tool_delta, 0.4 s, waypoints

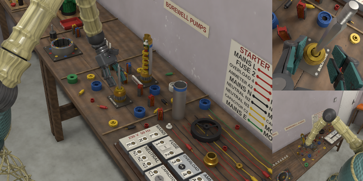R -97 1136 1620, 43 79 -44, -71 0 -70, 54. Base. Camera 1248, 0 59 80, 100 1 0

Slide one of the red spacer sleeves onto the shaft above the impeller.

R515496447500501500499 B500500500
